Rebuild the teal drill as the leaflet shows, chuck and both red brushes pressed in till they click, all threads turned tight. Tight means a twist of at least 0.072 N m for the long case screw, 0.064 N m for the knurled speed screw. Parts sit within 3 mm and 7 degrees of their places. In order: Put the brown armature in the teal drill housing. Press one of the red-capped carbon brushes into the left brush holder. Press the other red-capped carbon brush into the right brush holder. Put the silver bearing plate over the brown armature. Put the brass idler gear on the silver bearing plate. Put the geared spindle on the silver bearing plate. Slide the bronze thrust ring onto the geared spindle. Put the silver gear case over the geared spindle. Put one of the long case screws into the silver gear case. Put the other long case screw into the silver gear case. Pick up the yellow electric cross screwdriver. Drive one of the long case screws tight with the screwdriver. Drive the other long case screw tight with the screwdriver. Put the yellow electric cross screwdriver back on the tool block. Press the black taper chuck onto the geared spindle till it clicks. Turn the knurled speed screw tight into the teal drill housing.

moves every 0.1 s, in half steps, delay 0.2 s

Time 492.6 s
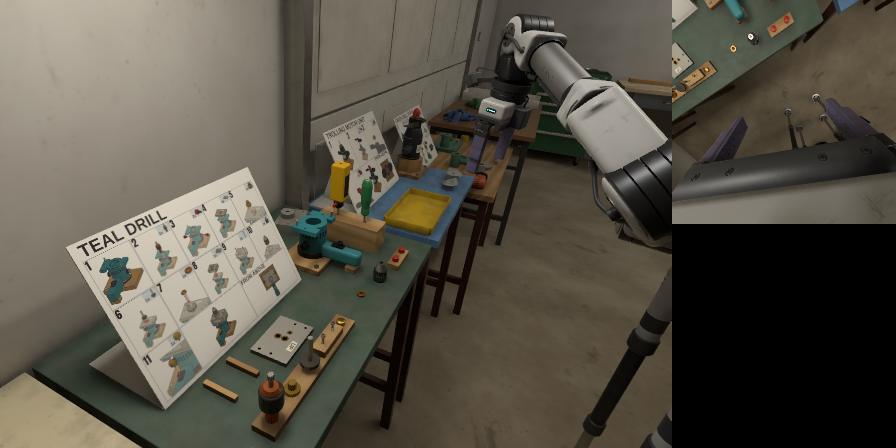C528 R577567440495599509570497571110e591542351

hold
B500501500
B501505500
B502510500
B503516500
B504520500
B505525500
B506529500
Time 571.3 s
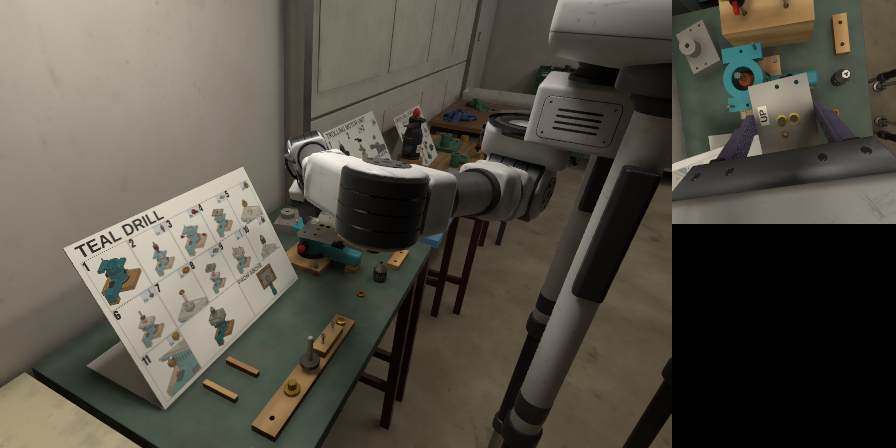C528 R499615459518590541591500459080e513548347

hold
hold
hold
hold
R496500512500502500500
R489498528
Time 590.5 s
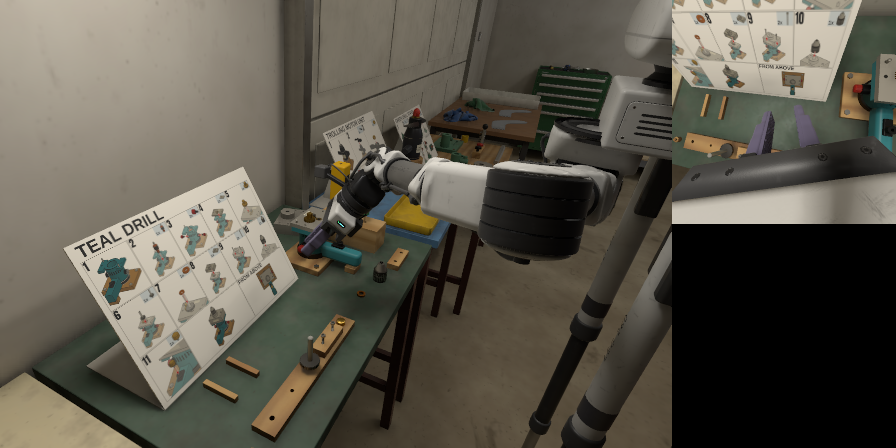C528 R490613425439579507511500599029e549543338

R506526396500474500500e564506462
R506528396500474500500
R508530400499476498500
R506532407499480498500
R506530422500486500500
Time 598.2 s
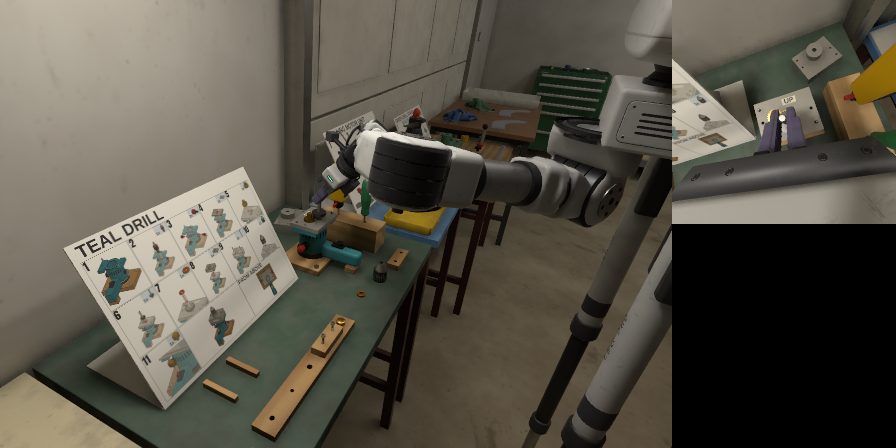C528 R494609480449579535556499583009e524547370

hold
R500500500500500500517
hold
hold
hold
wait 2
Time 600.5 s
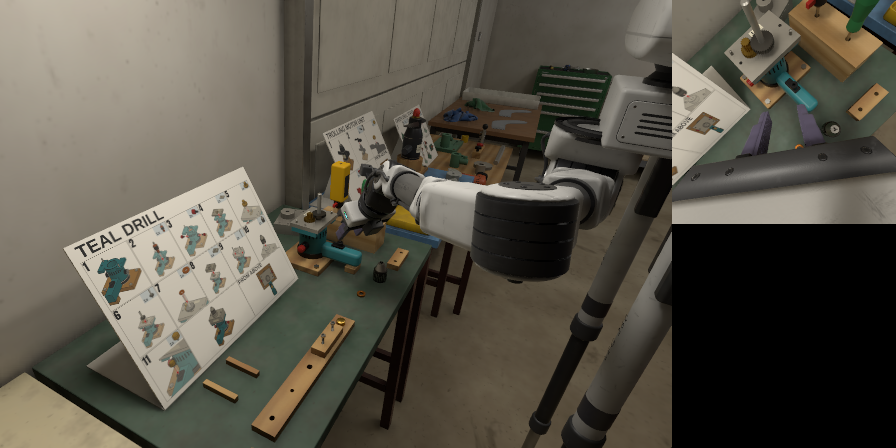C528 R514620453471579554589500546037e547549337

R528582463497530499500
R521570472498522501500
R515550483500514500500
R509528490
hold
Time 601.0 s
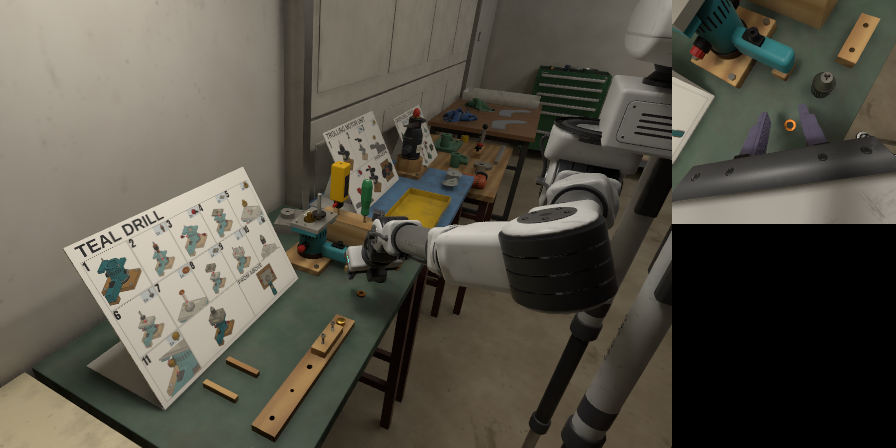C528 R522640444486580559598500522040e555553331

R500502500
hold
hold
R500500500
R500506500498502501500e493496505
R500514500e491502506
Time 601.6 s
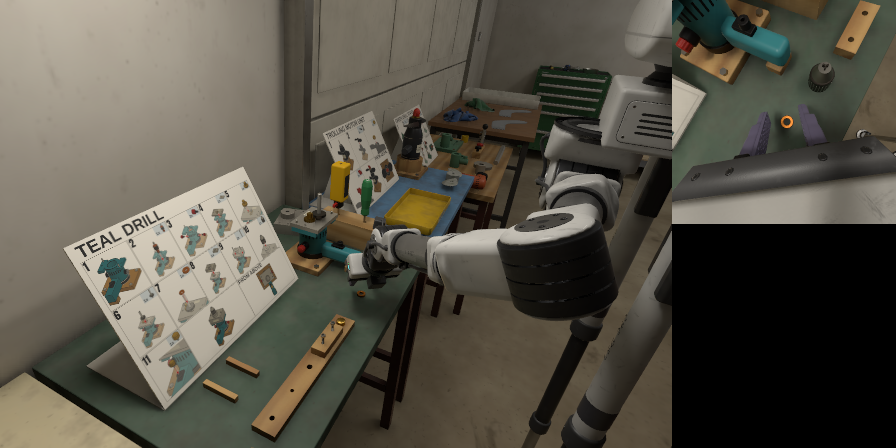C528 R522643443488580559598500521040e555555331

R498524501
R499530498
R499526498
R500518500
R500510500
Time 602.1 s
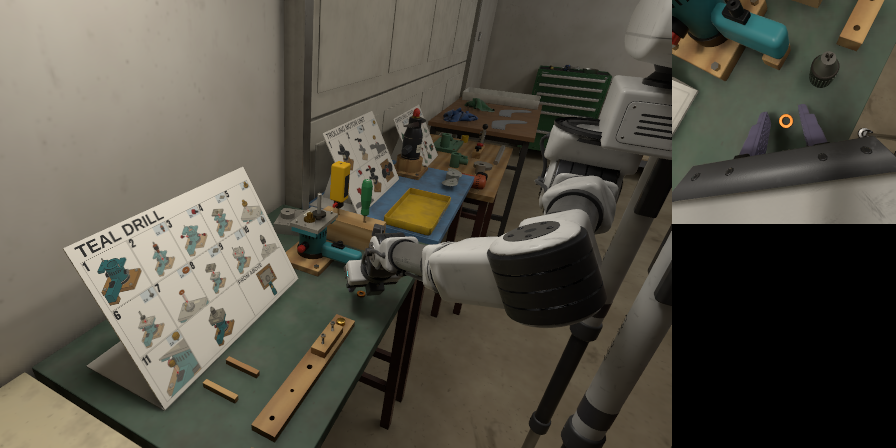C528 R522648443488580559598500520040e553558332

hold
hold
R500500500500500500460
hold
hold
hold
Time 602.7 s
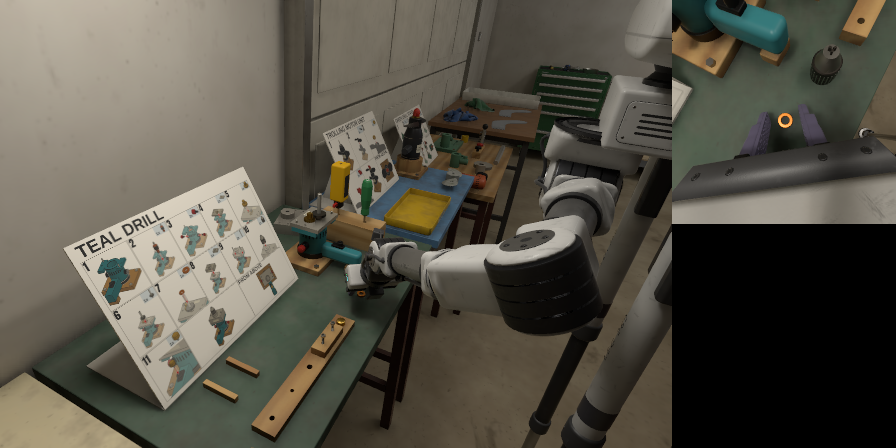C528 R522650443488580559598500520040e553560332

hold
hold
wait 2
R498490501
R497478503500496500500
R493460509500490500500
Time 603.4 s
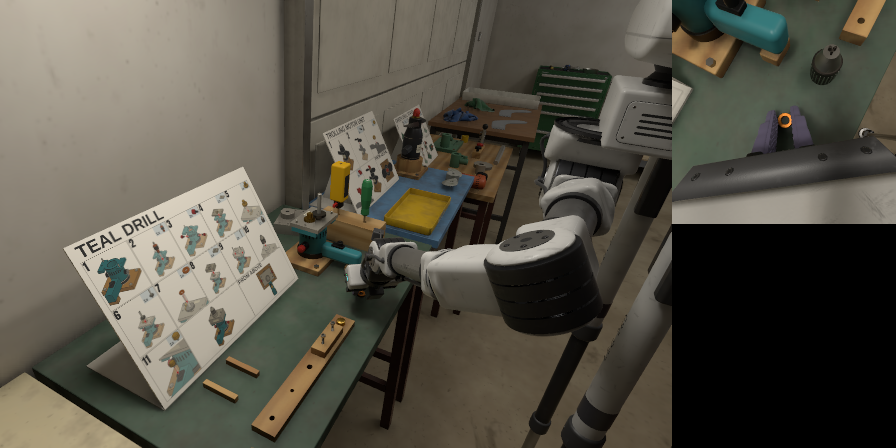C528 R522650443488580559598500520019e553560332

R486446514500482500500
R478436521500474500500
R475430529500468500500
R473428534500464500500
R469430536500464500500
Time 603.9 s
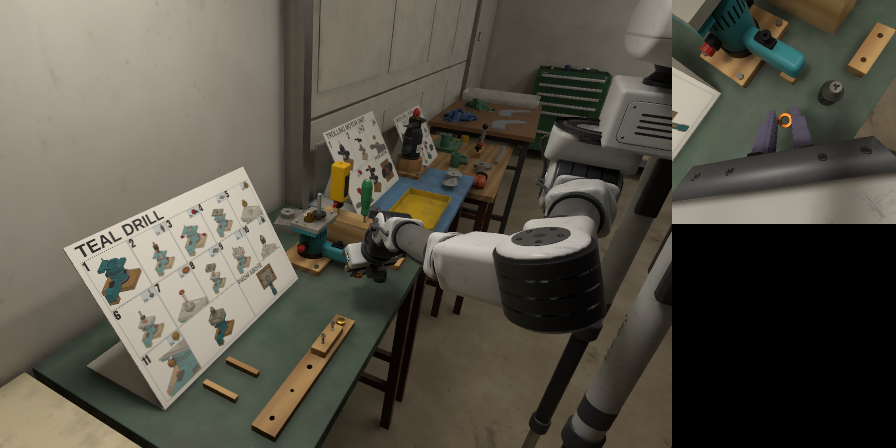C528 R518636447479580556594500535019e554559331

R468432538501464502500
R468432538501464502500e450486541
R469434540500464500500e443476552
R467436541500464500500e442474560
R465438542500464500500e443468568
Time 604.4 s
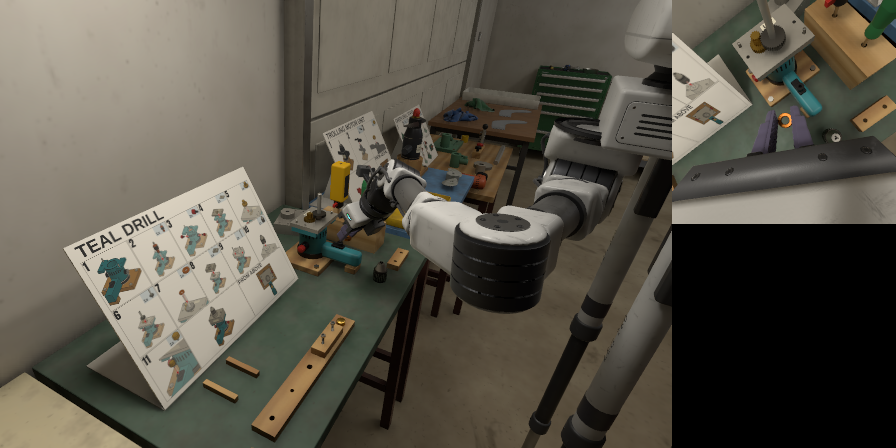C528 R511618457462580546577500563019e544559339

R464438544500464500500
R464442546500466500500
R463450549501466502500
R462462551501468502500
R462478551500474500500
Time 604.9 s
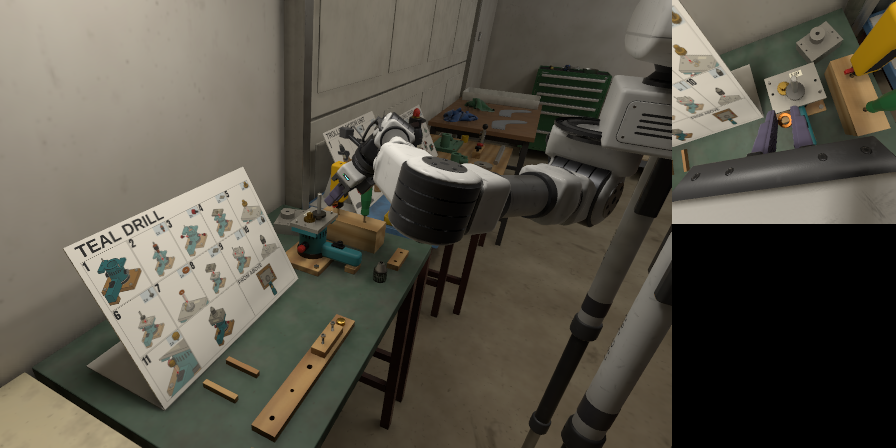C528 R501602469450580532553500585019e530551357

R471494541500484500500
R481504527501492502500
R490504513501496502500
hold
hold
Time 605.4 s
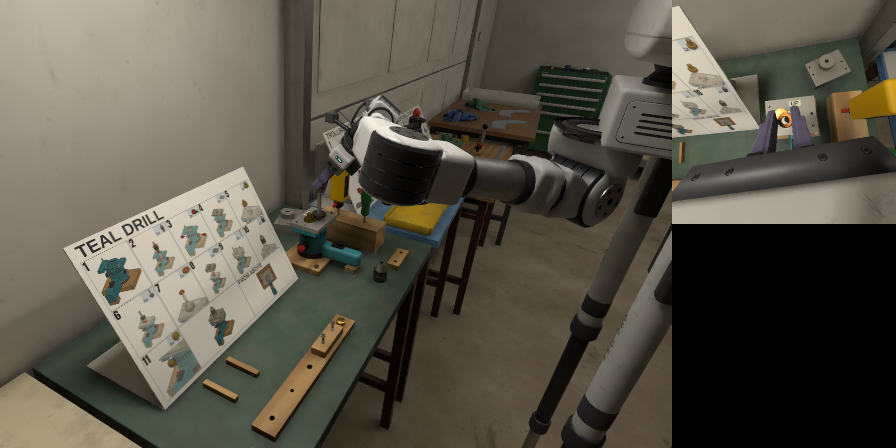C528 R494598479444580523537500593019e522547375

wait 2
R498502501
R498506501
R499510503501500497500
R499512503
R500512500500500500500
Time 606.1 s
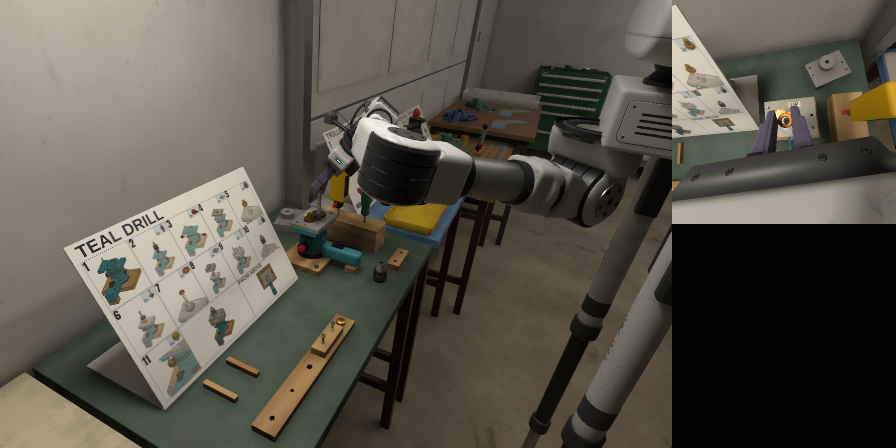C528 R494599480445580522537500593019e521547376

R500512500
R500510500
R500512500
R500512500
R500512500
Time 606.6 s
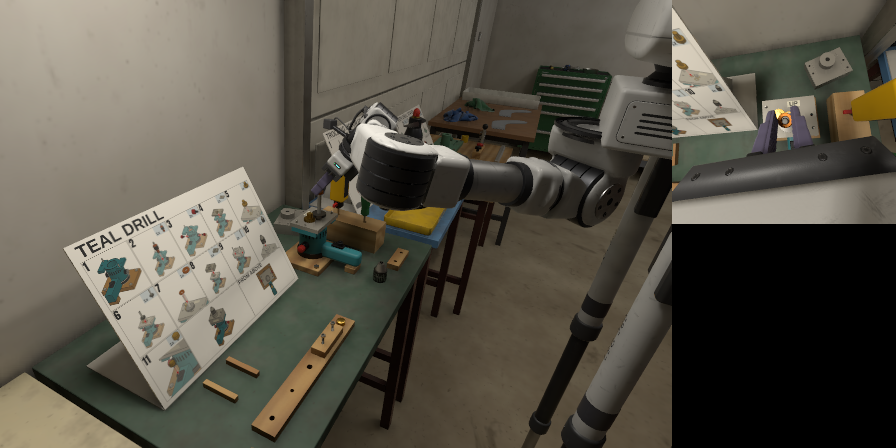C528 R493602480445580523537499593019e521549376

R500512500
R500512500
R500510500
R500512500
R500512500
